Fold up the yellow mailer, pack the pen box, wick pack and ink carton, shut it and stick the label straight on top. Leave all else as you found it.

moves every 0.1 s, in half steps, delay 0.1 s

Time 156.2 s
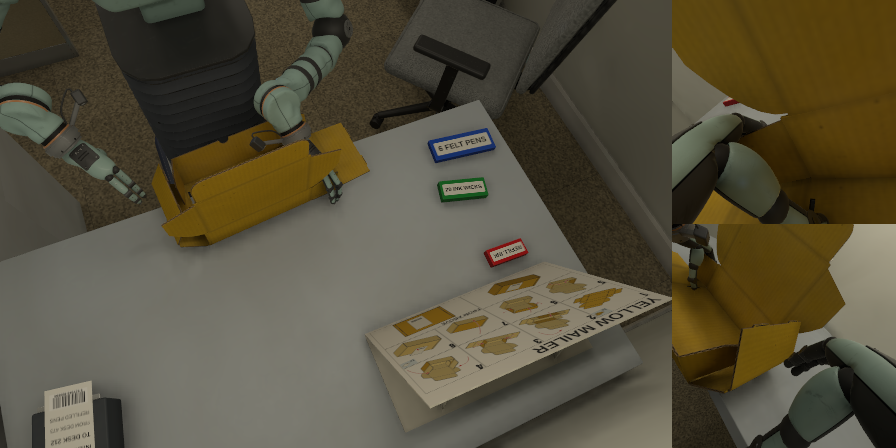C568 R412714355525597502568484428081t512490603i517589604m503590605e326704404 L503734363499592461412518545080t515505603i518411604m503410605e512716457

R501526520506536495500 Lm500501501
R500524518506534495500
R498524519505534493500
R502520517504534491500
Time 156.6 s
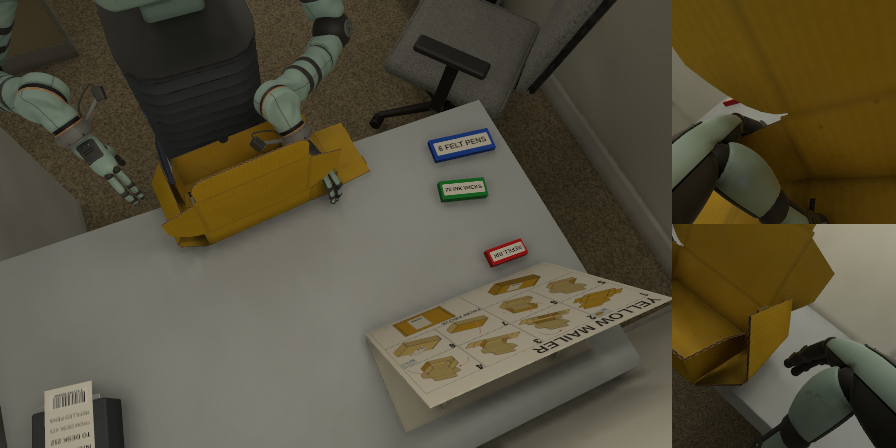C568 R411720360531595499545484412081t512490603i517589604m503590605e330712416 L503734363499592461412518545080t515505603i518411604m503411606e512716457

R506516517503534489500
R510510515503532487500
R513506511503532485500
R513506511502532483500 Lm501500499
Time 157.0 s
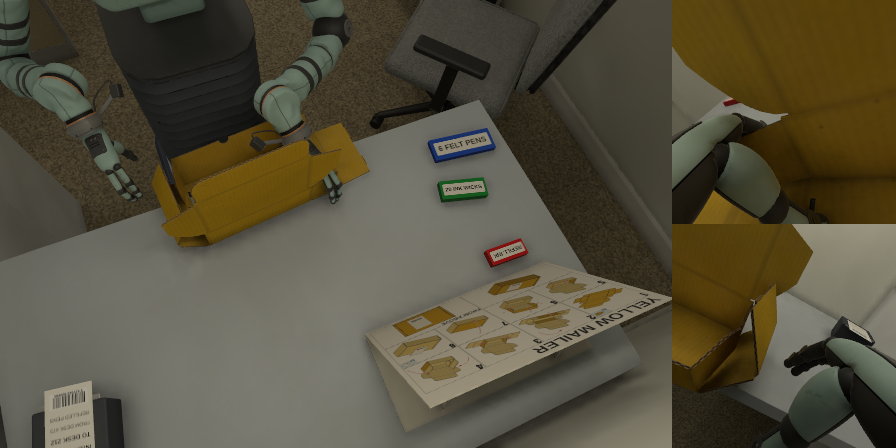C568 R413722363539592492520483403081t512490603i517589604m503590605e339719430 L503734363499592461412518544080t515505603i518411604m503411606e512716457

R513506511501532484500
R513506511501532484500
R514506513501532484500
R514506513501532484500e535504547 Lt494500500m499500500
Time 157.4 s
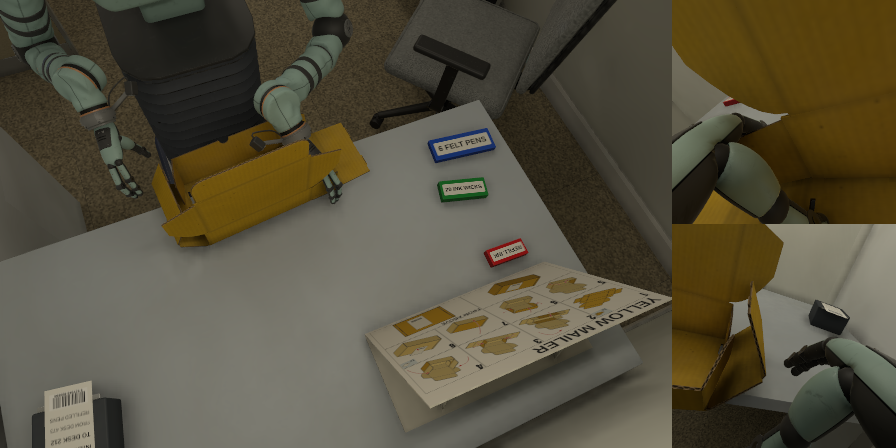C568 R416724366548586482493483402081t512490603i517589604m503590605e350721445 L503734363499592461412518544080t515505603i518411604m504410605e512716457

R514504511502530483500e524500533
R514504509502530483500e522498529 Li500502501
R514506509502530486500e521498523
R519506502503522489500e517504498 Li500501501
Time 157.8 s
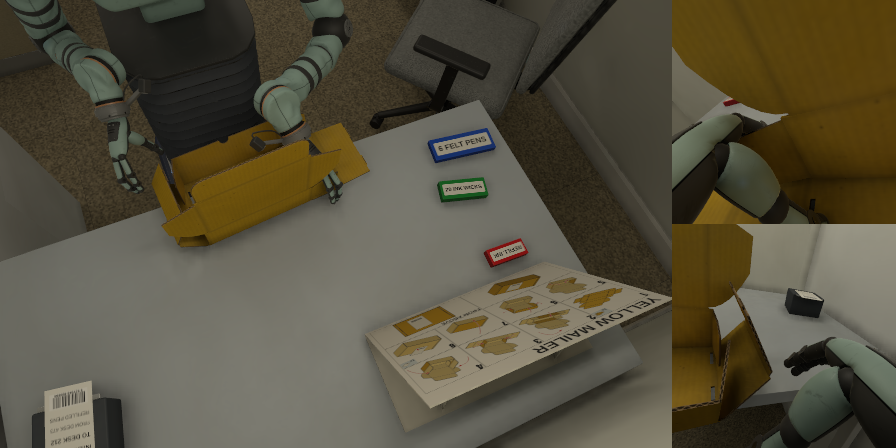C568 R419725368553580472468487406081t512490603i517589604m503590605e354721451 L503734363499592461412518544080t515505603i518412604m503410605e512716457

R524504490507510492500e516510474 Li500499500m500500501
R528504479508504494500e517512458 Li500499500
R528504476509500495500e512512449
R528500476506492499500e500508439 Li500499500
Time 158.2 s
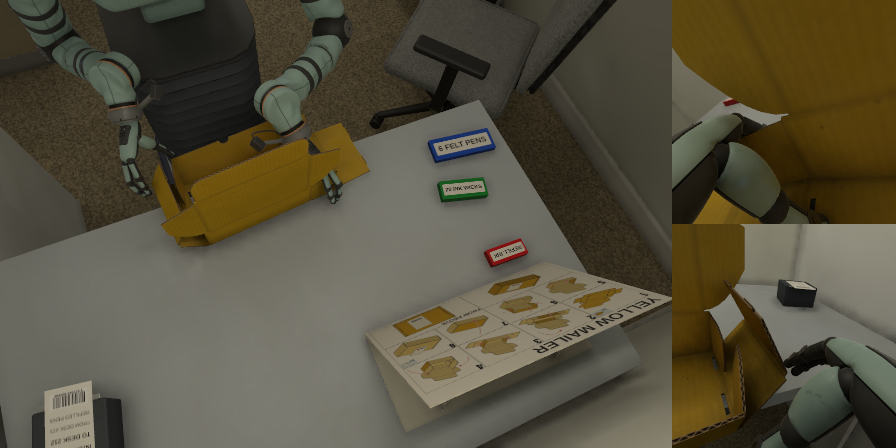C568 R425726365555579473463494407081t512490603i517589604m503590605e358724443 L503734363499592461412518544080t515505603i518411604m503410606e512716457

R529496478504484503500e490504433 L501518497499498494500
R529494478500478504500e488500437 L502518499499496494500
R530494480496472506500i501501500 L500518500499494494500t493500500
R531492482491470509500e494498454 L500518500499494494500
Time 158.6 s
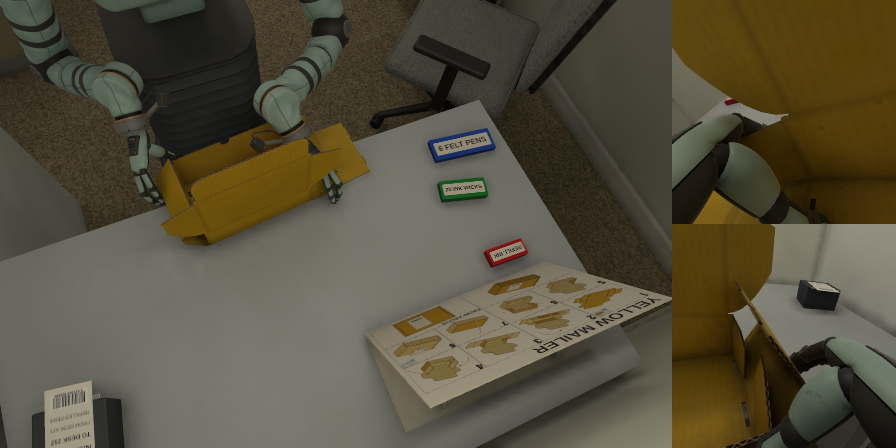C568 R431725361556581482479493403081t512489603i517589604m503590605e356724430 L503734363500592461411518543080t515505603i518411604m503410606e511716457

R530492484489474510500t501500500i501500500 L502518499499494494500
R520494492494484505500 Lt494500500m500500499
R507498496499494503500t502500500
hold
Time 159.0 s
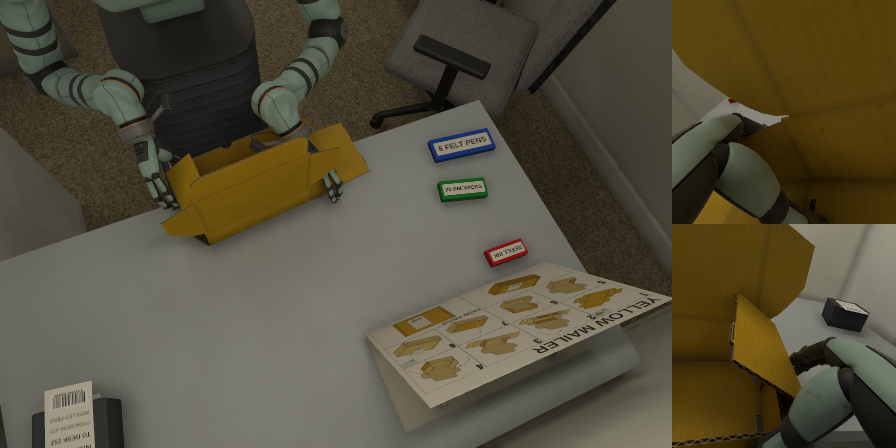C568 R435724360554583485492488401081t512489603i518589604m503590605e355724424 L503734363501592461411518541080t514505603i518411604m503411605e510717457

Ri501499500
Rt502501500
Rt503501500
Rt503502500i500498501
Rt503503501i500496502 Li500498500
Rt503503501i500495502
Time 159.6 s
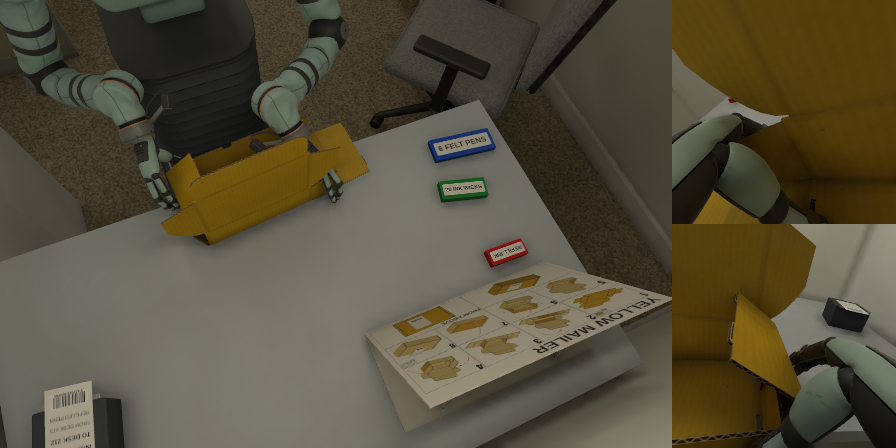C568 R435724360554583485492488401081t513490602i518589604m503590605e355724424 L503734363501592461410518541080t514505603i518411604m503410605e510717457

Rt502504501i500494501
Rt502505501i500495501
Lm500500501
Ri500497501 Li500501501
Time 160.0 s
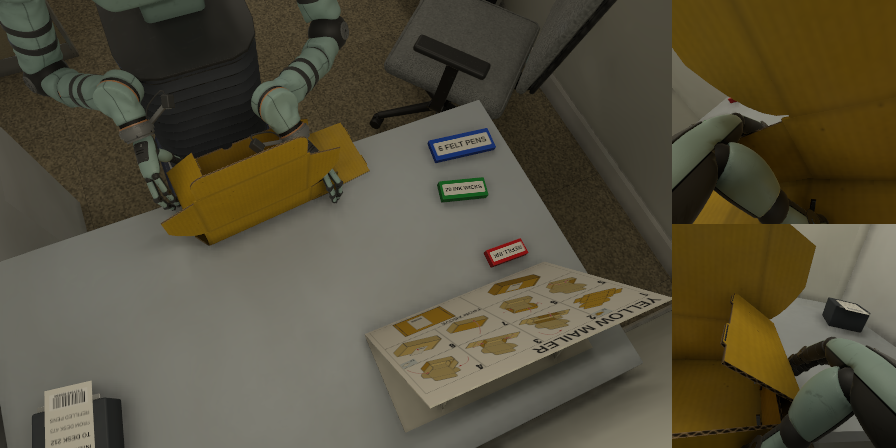C568 R435724360554583485492488401081t514492603i518584605m503590605e355724424 L503734363501592461410518541080t515505603i518410604m503410605e510717457

Rt502501500i500496501
hold
Rt501501500 Lm500501500
Ri501497501
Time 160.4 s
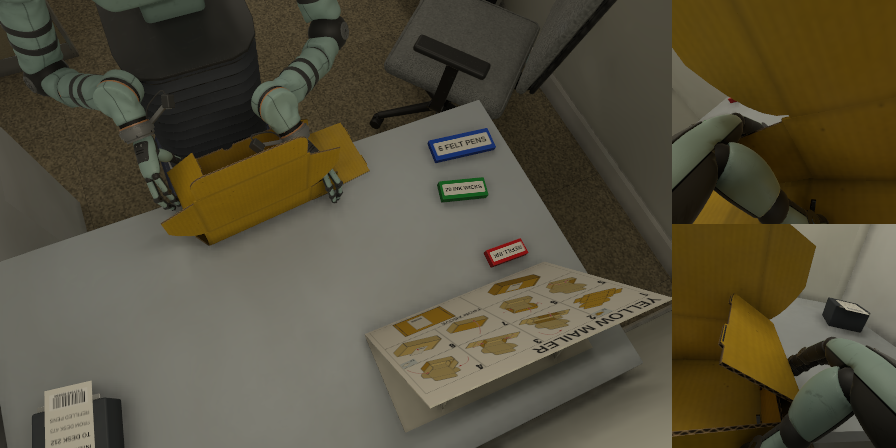C568 R435724360554583485492488401081t514492603i517583606m503590605e355724424 L503734363501592461410518541080t514505603i518410604m503410606e510717457

Ri501497501
Li500501500
Ri500497500
hold
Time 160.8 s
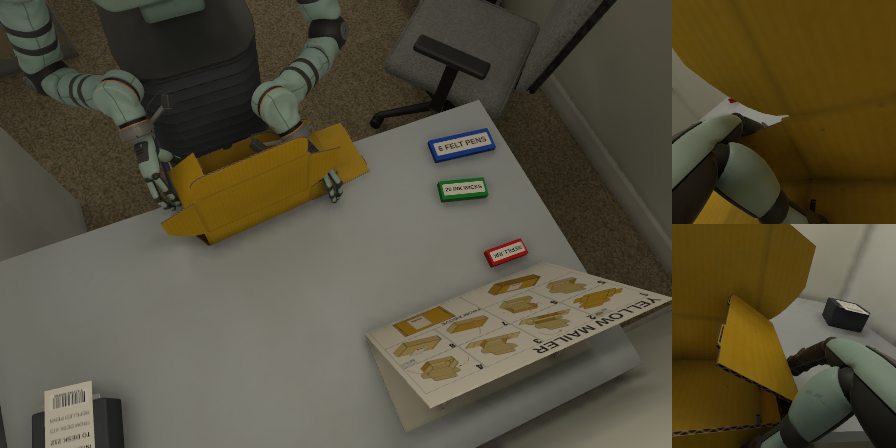C568 R435724360554583485492488401080t514493603i518581606m503590605e355724424 L503734363501592461410518541080t514505603i518412604m503411606e510717457

hold
hold
Li500499500
Lm500500499
Rt500501500i500498501
Ri500497501
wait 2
Lm500500501
Li500501501
Ri500498500
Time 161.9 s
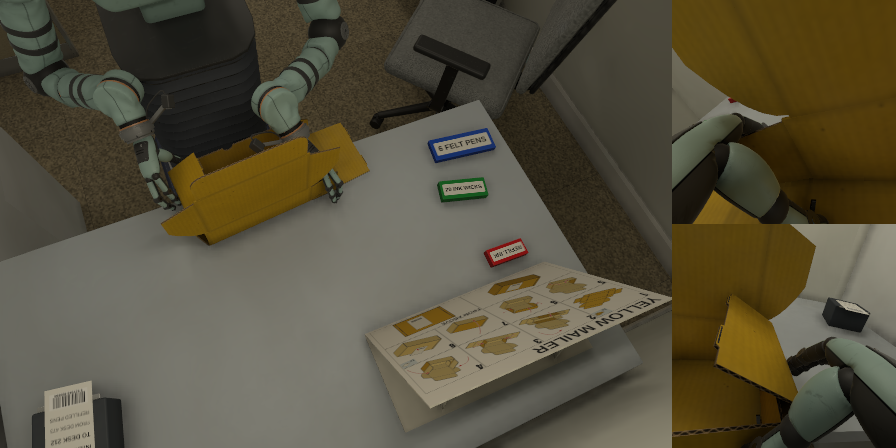C568 R435724360554583485492488401080t513493603i518581606m503590605e355724424 L503734363501592461410518541080t514505603i518410604m503410605e510717457

hold
hold
Ri500498501 L500518500
Ri500497501 Lt495499500
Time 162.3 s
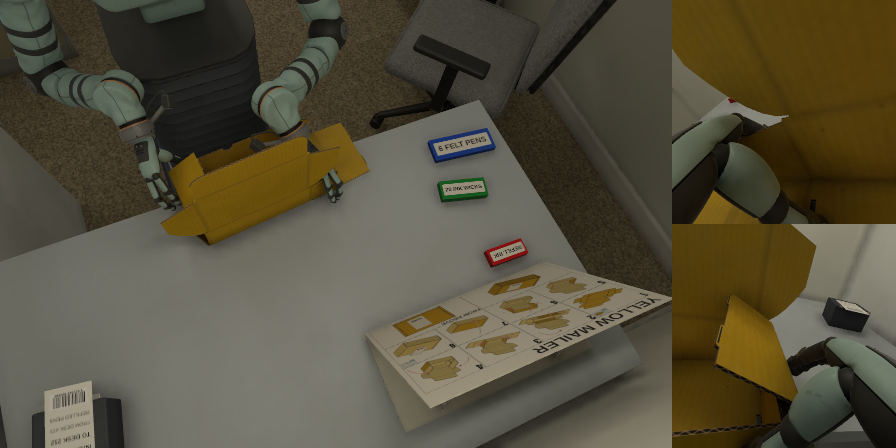C568 R435724360554583485492488401080t513493603i517580606m503590605e355724424 L503734363501592461410518541080t515505603i518413605m503410605e510717457

Ri500498500
Ri500499500 Li500498499
Ri500500499
Ri500499500 Li500497499
hold
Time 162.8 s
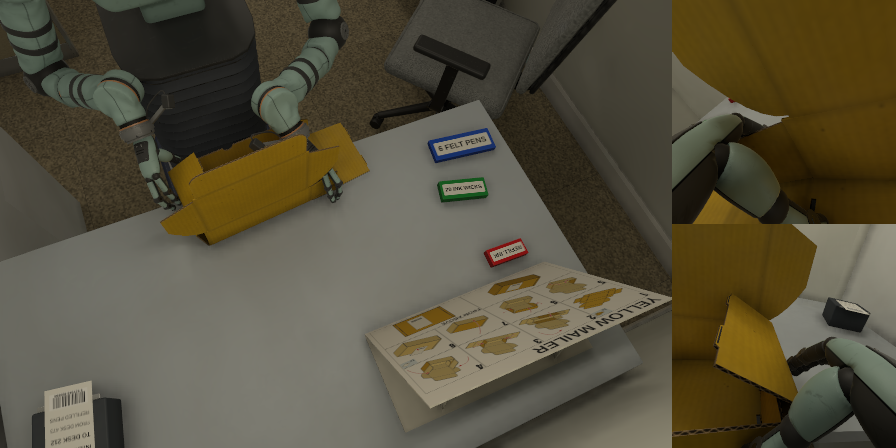C568 R435724360554583485492488401080t513493603i517580606m503590605e355724424 L503734363501592461410518541080t515505603i518413605m503410605e510717457

Ri500498501
Ri500497501
Ri500498501 Li499499500
Ri501499500
Ri501500500 Li499500500
hold
Ri501501500 Lm500500499
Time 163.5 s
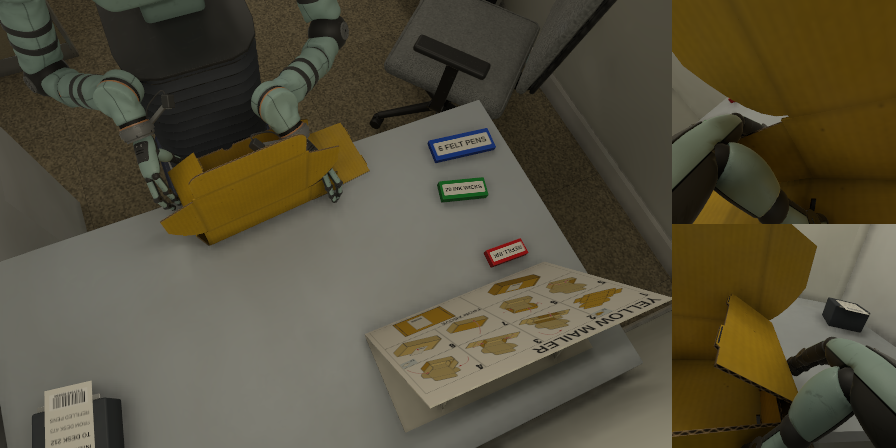C568 R435724360554583485492488401080t513493603i517581606m503590605e355724424 L503734363501592461410518541080t515504603i517410604m503410605e510717457

Li501501500
Lt494500500
Ri500500499 L502518499
Ri500501499
Lm500500501
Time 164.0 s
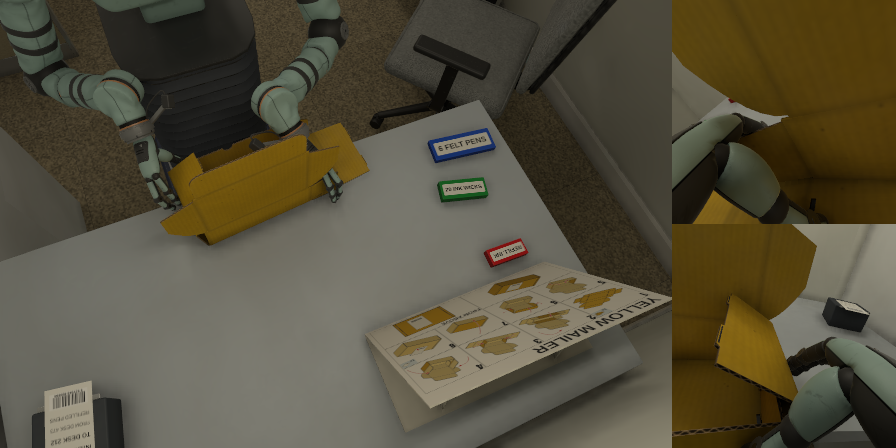C568 R435724360554583485492488401080t513493603i518581606m503590605e355724424 L503734363501592461410518541080t515505603i518411604m503410605e510717457

hold
Ri500499500 Lm500500501
Ri500498501
hold
Ri501497501
Ri501496501
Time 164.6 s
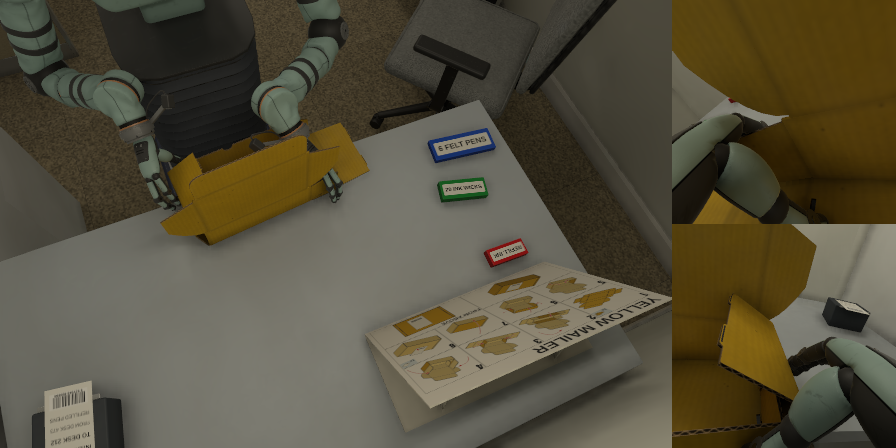C568 R435724360554583485492488401080t513493603i517581606m503590605e355724424 L503734363501592461410518541080t515505603i518411604m503410606e510717457

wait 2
Ri500498500 Lm500501500
Ri500499500
hold
Ri500498501
hold
Ri500499500
